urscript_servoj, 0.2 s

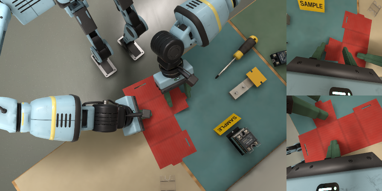R joints -55 132 57 106 -76 29 -24, 524 -158 17, 21 54 -81, 93 -36 1, 0. L joints 108 10 -96 97 -133 77 84, 547 -48 46, 56 -12 -82, -17 -98 3, 57. Torso joints 417. Base. Camera 611 -236 894, -16 12 -98, 60 80 0
servoj([-0.9546, 2.3106, 0.9889, 1.8415, -1.3220, 0.5086, -0.4141]) # right
rq_move(255) # right
servoj([1.8829, 0.1737, -1.6691, 1.6912, -2.3197, 1.3445, 1.4679]) # left
rq_move(124) # left
set_torso([0.417])
set_base([0.000, 0.000, 0.0000])

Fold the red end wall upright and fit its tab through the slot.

servoj([-0.9671, 2.3180, 0.9896, 1.8314, -1.3183, 0.5034, -0.4209]) # right
rq_move(254) # right
servoj([1.8934, 0.1485, -1.6486, 1.6790, -2.2978, 1.3473, 1.4640]) # left
rq_move(128) # left
